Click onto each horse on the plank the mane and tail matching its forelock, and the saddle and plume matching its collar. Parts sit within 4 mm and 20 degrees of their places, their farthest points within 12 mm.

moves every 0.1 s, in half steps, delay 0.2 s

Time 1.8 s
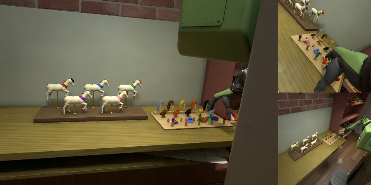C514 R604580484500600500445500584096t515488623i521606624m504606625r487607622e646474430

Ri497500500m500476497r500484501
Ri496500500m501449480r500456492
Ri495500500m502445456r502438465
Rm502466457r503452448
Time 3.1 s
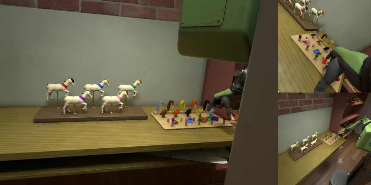C514 R604580484500600500445500584072t515488623i515605624m506544575r490540566e646474429

R497500503504506501500t500505502i500489502
R494498508511514502500t500512502i500483502
R490498511517524502500t500511501i500484501
R487498513519530502500t500512500i500489500
R485498514517534502500t500509500i500496500
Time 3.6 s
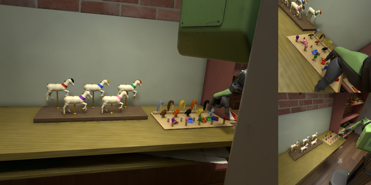C514 R603580486499600505451496587057t515496625i515592626m506544575r490540566e647477427

R483498516515536503500t500510500i500496500
R484500518513538503500i500491499m500500499r500500499
R484500518511538502500t500501500i500498500r501500500
R484498518508538500500t500503500i500496500
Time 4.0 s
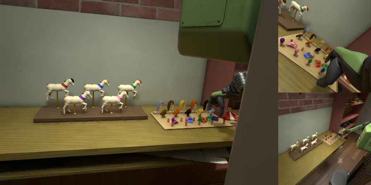C514 R600579489500599517475484595041t515508625i515584626m506544575r490540566e649491416

R482498521504538499500t500501499i500503500
R483498523501538498500t500502500
R483496523498536499500r499500500
R486496518496530499500
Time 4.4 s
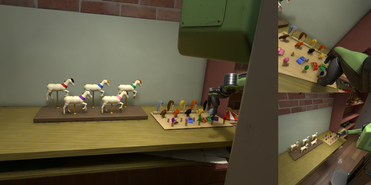C514 R597579493506598520502479598037t515511624i515581625m506544574r491540566e644509409

R491498513496520499500
R498498507498510499500
R500498502
hold
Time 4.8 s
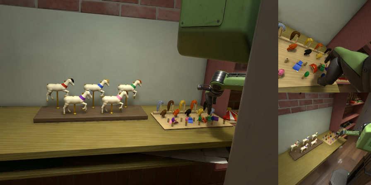C514 R594579496510598516520482596037t515511625i515583625m506544574r490540566e634522409

hold
B500500502
B500500507
B500500514
B500500522
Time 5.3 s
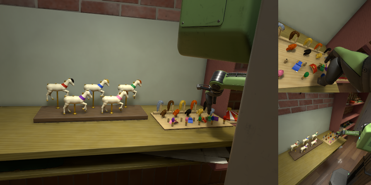C514 R595579496510598516520482596037t515511625i515583625m506544574r490540566e633522409

R498500500 B500500530
B500500538
B500500545
R498500500 B500500551
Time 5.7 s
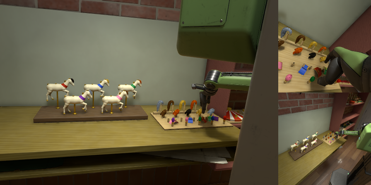C514 R586579499509598517515482597037t515511625i515583625m506544574r490540566e629522414

B500500556
B500500562
R498498500 B500500568
B500500573
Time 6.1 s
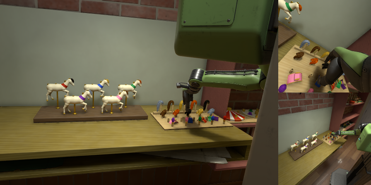C514 R563579502507598518500482598037t515511625i515583625m506544574r490540566e618522425

B500500576
R498500498 B500500580
B500500582
R498500500 B500500585
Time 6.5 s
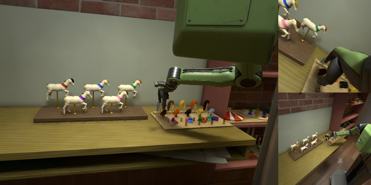C514 R530578502503598519480482596037t515511625i515583625m506544574r490540566e600522437

B500500586
B500500588
B500500588
B500500587
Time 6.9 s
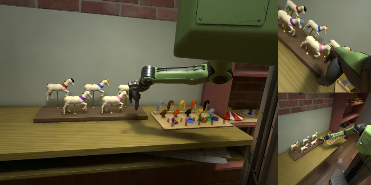C514 R497579494499598519460482590037t515511625i515583625m506544574r490540566e576523447

B500500585
B500500584
B500500581
B500500577
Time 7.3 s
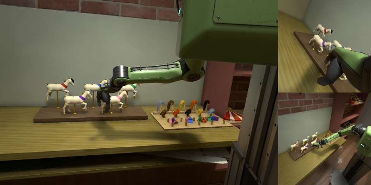C514 R457579473494598518436482575037t515511625i515583625m506544574r490540566e550523450

B500500573
B500500569
B500500564
B500500557
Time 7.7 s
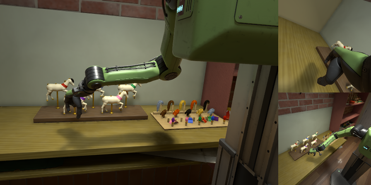C514 R430579449490598516421482559037t515511625i515583625m506544574r490540566e526523448

R503500501 B500500551
B500500545
B500500539
B500500531
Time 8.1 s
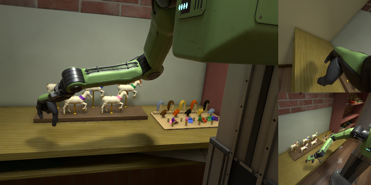C514 R414579427487598514412482544037t515511625i515583625m506544574r490540566e509523442

R501500502 B500500523
B500500516
R502500504 B500500508
B497500500
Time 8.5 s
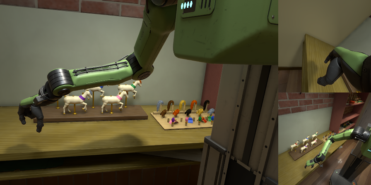C514 R407579414486598513408482536037t515511625i515583625m506544574r490540566e500522438

B491500492
R502498499 B481500483
B471501474
R506496504 B462501466
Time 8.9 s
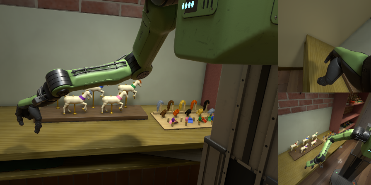C514 R408579414486598513408482535037t515511625i515583625m506544574r490540566e500522439

B454502460
B447502455
B441503450
R504498500 B436503446
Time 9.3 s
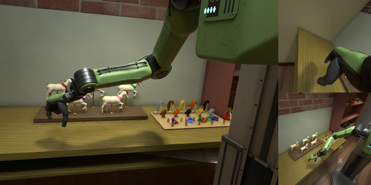C514 R429579432487598514412482543037t515511625i515583625m506544574r490540566e523522448

B432504442
B429504440
B428504438
B428504439
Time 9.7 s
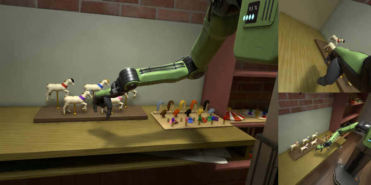C514 R469579459489598516419482557037t515511625i515583625m506544574r490540566e564522461

B430504440
B432504443
B437504446
B442503451
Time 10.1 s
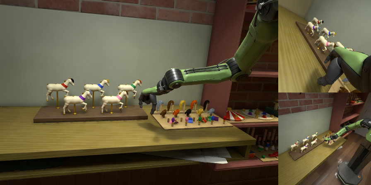C514 R520579482492598517431482570037t515511625i515583625m506544574r490540566e613522466

B449503458
B456502464
B464502471
R496500500 B473501479
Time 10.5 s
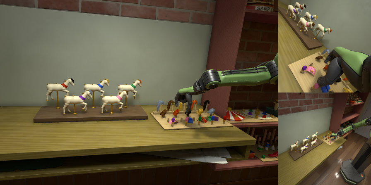C514 R564578494495598518442482580037t515511625i515583625m506544574r490540566e654522464

B483501487
R493502500 B493501494
hold
R494502499
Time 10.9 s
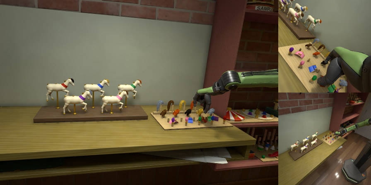C514 R584578496496598519448482583037t515511625i515583625m506544574r490540566e673522461

R498500499
hold
hold
hold
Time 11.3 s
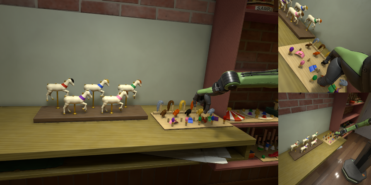C514 R584579496496598519448482583037t515511625i515583625m506544574r490540566e673522460

hold
R484500512499504502500 B500500500
R472500525499510502500
R451502541496516502500
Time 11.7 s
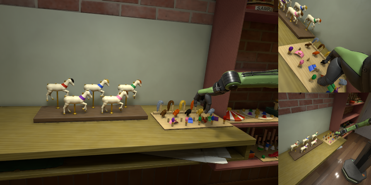C514 R585579497496598519448482584037t515511625i515583625m506544574r490540566e673522460

R438504552495522501500
R429502558493524500500
R431500559491524499500
R437500556488520500500
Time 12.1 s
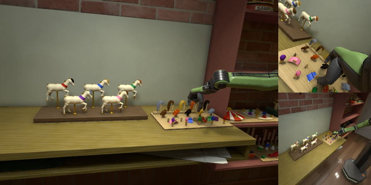C514 R576579504497599517458483589037t515511625i515583625m506544574r490540566e661529457

R447500548488518500500
R464498535493512500500
R479498520496506500500
R492498509
